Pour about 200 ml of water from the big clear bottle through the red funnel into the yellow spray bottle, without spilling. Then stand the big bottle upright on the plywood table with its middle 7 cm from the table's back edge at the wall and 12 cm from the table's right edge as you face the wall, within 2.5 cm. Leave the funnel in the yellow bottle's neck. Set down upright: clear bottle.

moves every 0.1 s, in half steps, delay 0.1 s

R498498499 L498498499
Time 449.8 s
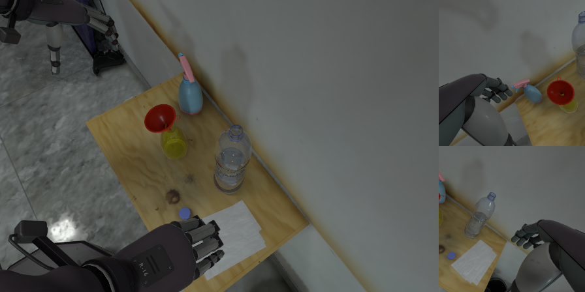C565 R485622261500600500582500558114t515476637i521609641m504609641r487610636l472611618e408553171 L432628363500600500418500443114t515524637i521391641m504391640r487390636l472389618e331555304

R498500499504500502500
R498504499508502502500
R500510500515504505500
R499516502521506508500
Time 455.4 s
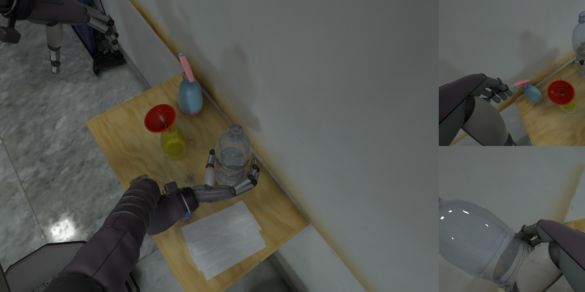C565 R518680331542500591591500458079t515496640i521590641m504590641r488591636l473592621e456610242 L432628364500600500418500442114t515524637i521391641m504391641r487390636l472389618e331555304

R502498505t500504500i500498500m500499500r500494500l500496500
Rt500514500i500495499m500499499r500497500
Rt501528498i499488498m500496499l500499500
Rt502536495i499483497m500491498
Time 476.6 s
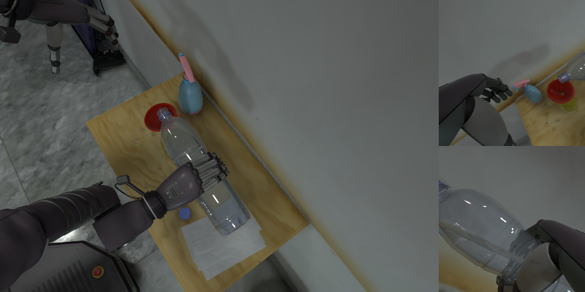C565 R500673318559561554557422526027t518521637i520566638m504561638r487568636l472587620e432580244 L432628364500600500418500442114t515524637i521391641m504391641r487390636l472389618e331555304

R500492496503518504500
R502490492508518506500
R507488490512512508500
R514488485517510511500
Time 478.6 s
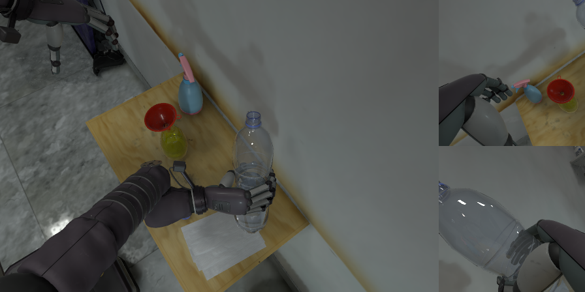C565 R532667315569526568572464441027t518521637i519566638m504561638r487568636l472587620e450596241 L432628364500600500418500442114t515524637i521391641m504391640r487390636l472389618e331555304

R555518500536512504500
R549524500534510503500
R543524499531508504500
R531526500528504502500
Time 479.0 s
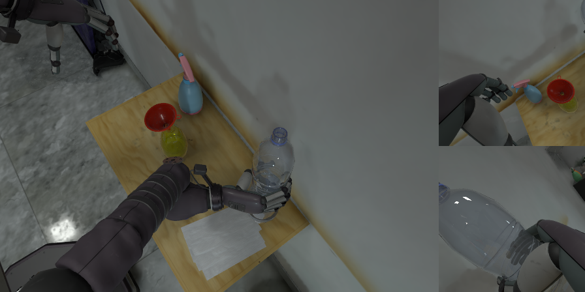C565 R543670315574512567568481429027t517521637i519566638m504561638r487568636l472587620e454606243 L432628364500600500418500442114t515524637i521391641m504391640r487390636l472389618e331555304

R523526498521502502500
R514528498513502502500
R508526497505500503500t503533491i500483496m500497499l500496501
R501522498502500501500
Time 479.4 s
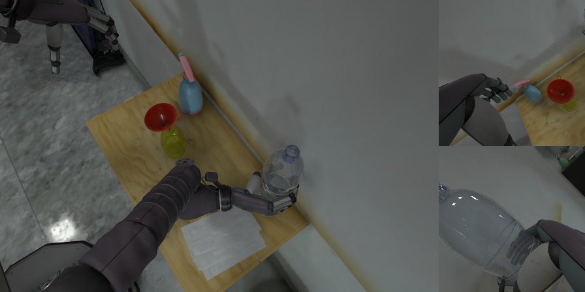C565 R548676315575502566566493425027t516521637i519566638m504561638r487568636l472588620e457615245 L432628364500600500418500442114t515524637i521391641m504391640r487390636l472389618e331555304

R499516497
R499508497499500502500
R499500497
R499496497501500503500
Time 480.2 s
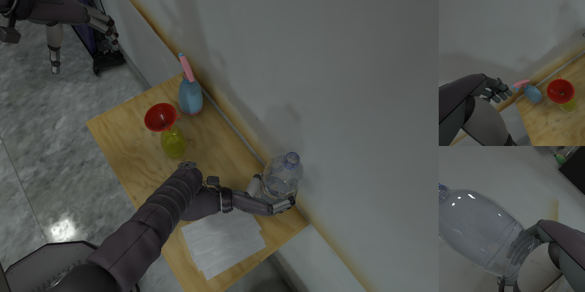C565 R548680315575501566566496425027t517521637i519566638m504560638r487568636l471587621e457619245 L432628364500600500418500442114t515524637i521391641m504391641r487390636l472389618e331555304

Rt499499500i500501500m500501500r500501500l500501500
Rt500498500i500503500m500504500r500504500l500503500
Rt500497500i500504500m500506500r500505500l500503500
Rt499483501i501518501m500519501r500516500l501518500
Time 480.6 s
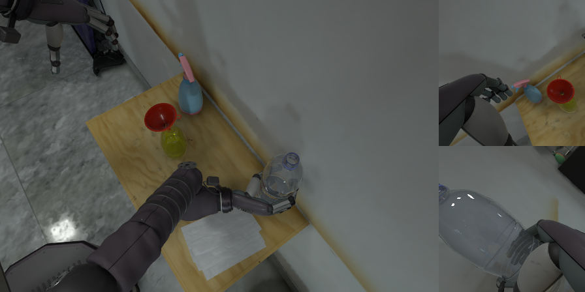C565 R548680315575500566566496425033t517517638i519569638m504562638r487570636l471589620e457619245 L432628364500600500418500442114t515524637i521391641m504391641r487390636l472389618e331555304

Rt499470501i501535501m500526503r501521501l500529493 L499498497
Rt499470501i501534500m500531502r500526500l501520494
Ri501515500m500521501l501505497
Ri501499500
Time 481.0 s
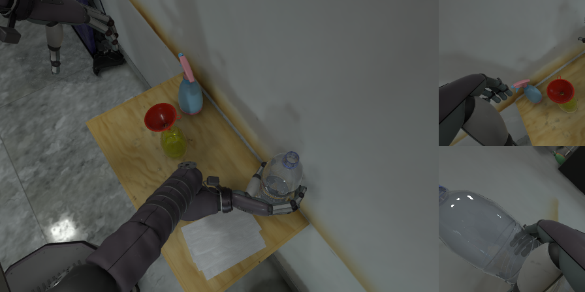C565 R548680315575500566566496425092t516489639i520602640m504590641r488593637l471616615e457619245 L432628364500600500418500442114t515524637i521391641m504391641r487390636l472389618e331555304

Rl502496502
Ri500498501m500501500l502495503
R497498496l502494503
R491498491l502496502
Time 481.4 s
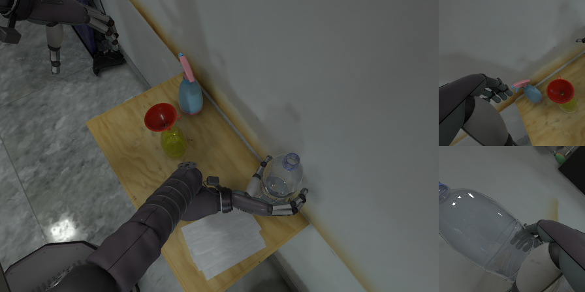C565 R548680315575501566566496425103t515483639i521601640m504600641r487602636l472612617e457619245 L432628364500600500418500442114t515524637i521391641m504391640r487390636l472389618e331555304

R481498484t500495499i500505500m500506500r500506500l502495502
R473498478t500493498i500508500m500509500r500508500
R469498472l501498501
R468498469l500502500
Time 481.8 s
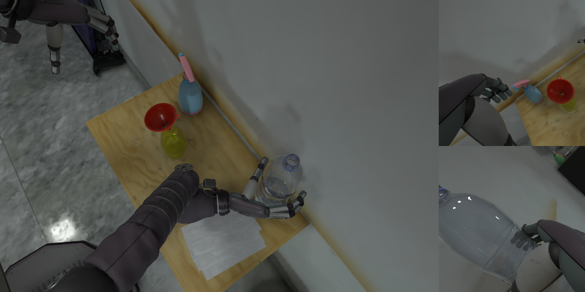C565 R546680313575501566566496425113t515478638i521606641m504606641r487607636l473606620e457617244 L432628364500600500418500442114t515524637i521391641m504391641r487390636l472389618e331555304

R467496468l500503499
R463498466l500504498
R459496462l500504498
R450496456
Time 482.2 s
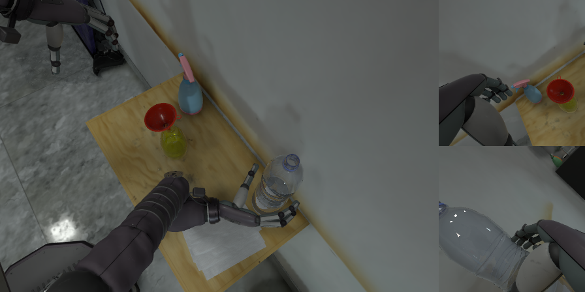C565 R539680307575501566566496425114t516476637i521609641m504609641r487610636l472609619e457611242 L432628364500600500418500442114t515524637i521391641m504391640r487390636l472389618e331555304

R441492449
R431488440
R429482436
R435474442
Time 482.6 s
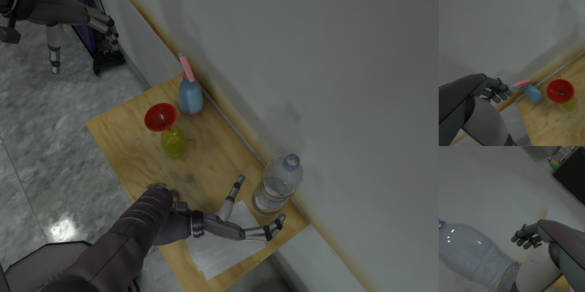C565 R530679299575501566566496425114t515476637i521609641m504609641r487610636l472612618e456605240 L432628364500600500418500442114t515524637i521391641m504391640r487390636l472389618e331555304

R446470451
R463470466
R477474480
R487484489
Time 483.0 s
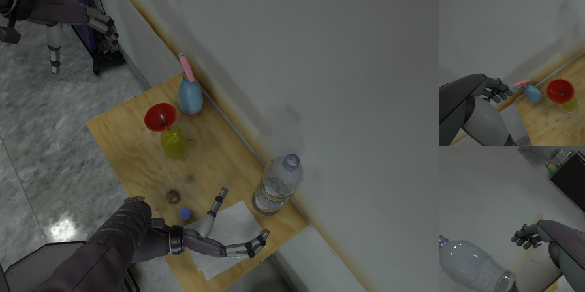C565 R519674290575501566566496425114t515476637i521609641m504609641r487610636l472612618e454596235 L432628363500600500418500442114t515524637i521391641m504391640r487390636l472389618e331555304

hold
hold
hold
hold
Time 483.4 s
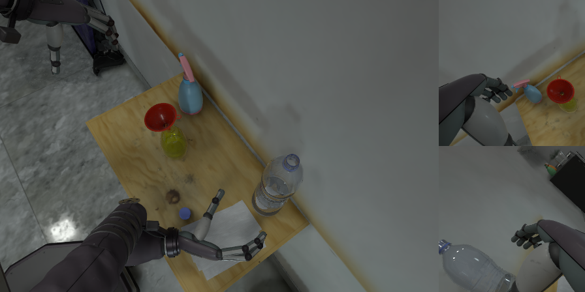C565 R518672289575501566566496425114t515476637i521609641m504609641r487610636l472612618e454595235 L432628364500600500418500442114t515524637i521391641m504391641r487390636l472389618e331555304

hold
hold
hold
hold
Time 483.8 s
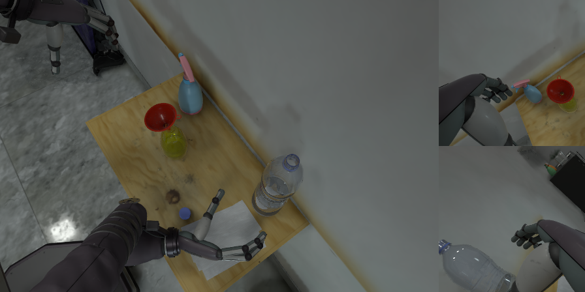C565 R518672289575501566566496425114t515476637i521609641m504609641r487610636l472612618e454595235 L432628364500600500418500442114t515524637i521391641m504391641r487390636l472389618e331555304

hold
hold
hold
hold
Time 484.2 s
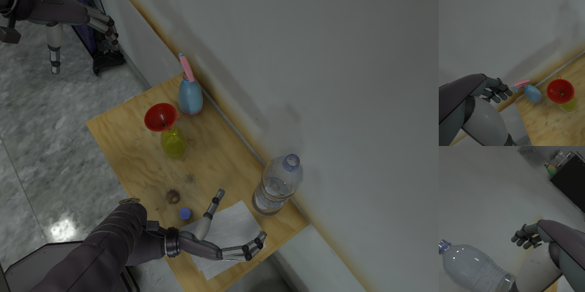C565 R518672289575501566566496425114t515476637i521609641m504609641r487610636l472612618e454595235 L432628364500600500418500442114t515524637i521391641m504391641r487390636l472389618e331555304

hold
hold
hold
hold
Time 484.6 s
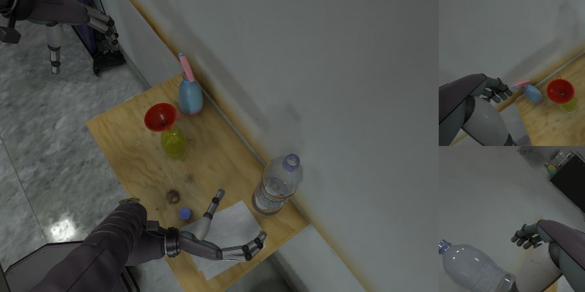C565 R518672289575501566566496425114t515476637i521609641m504609641r487610636l472612618e454595235 L432628364500600500418500442114t515524637i521391641m504391641r487390636l472389618e331555304

hold
hold
hold
hold
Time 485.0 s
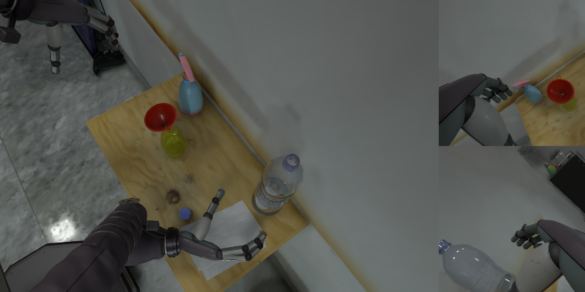C565 R518672289575501566566496425114t515476637i521609641m504609641r487610636l472612618e454595235 L432628364500600500418500442114t515524637i521391641m504391640r487390636l472389618e331555304

hold
hold
hold
hold
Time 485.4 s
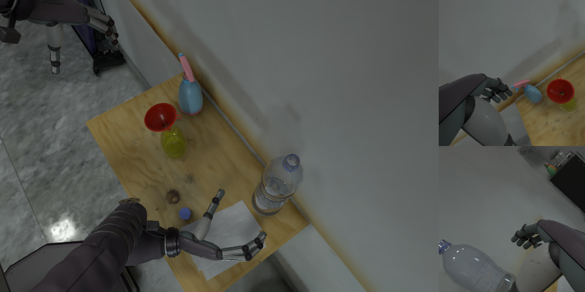C565 R518672289575501566566496425114t515476637i521609641m504609641r487610636l472612618e454595235 L432628364500600500418500442114t515524637i521391641m504391641r487390636l472389618e331555304

hold
hold
hold
hold
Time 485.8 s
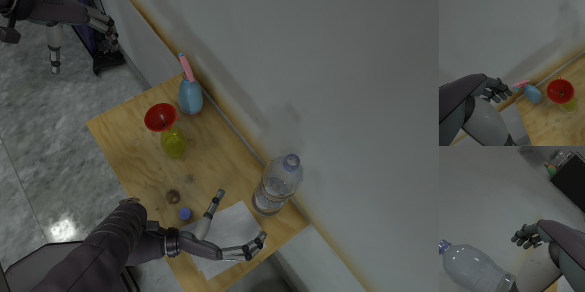C565 R518672289575501566566496425114t515476637i521609641m504609641r487610636l472612618e454595235 L432628364500600500418500442114t515524637i521391641m504391640r487390636l472389618e331555304

hold
hold
hold
hold
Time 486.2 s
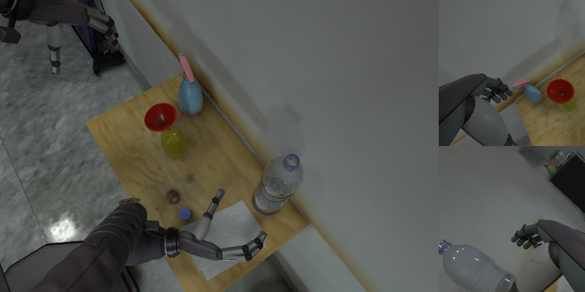C565 R518672289575501566566496425114t515476637i521609641m504609641r487610636l472612618e454595235 L432628364500600500418500442114t515524637i521391641m504391640r487390636l472389618e331555304

hold
hold
hold
hold
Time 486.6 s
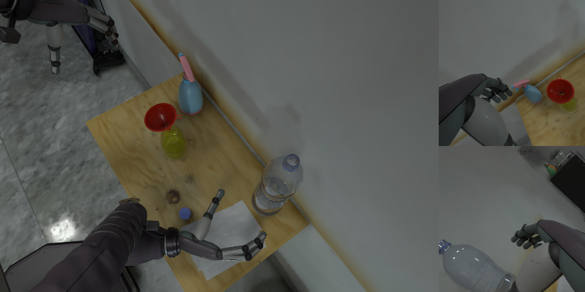C565 R518672289575501566566496425114t515476637i521609641m504609641r487610636l472612618e454595235 L432628364500600500418500442114t515524637i521391641m504391641r487390636l472389618e331555304

hold
hold
hold
hold
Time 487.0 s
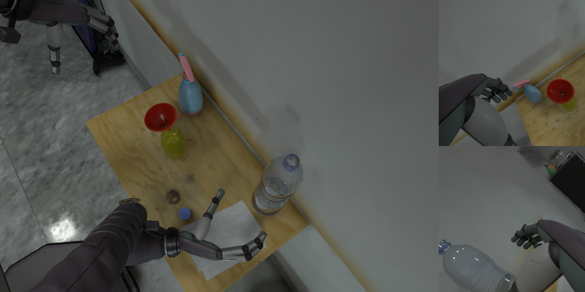C565 R518672289575501566566496425114t515476637i521609641m504609641r487610636l472612618e454595235 L432628364500600500418500442114t515524637i521391641m504391641r487390636l472389618e331555304

done
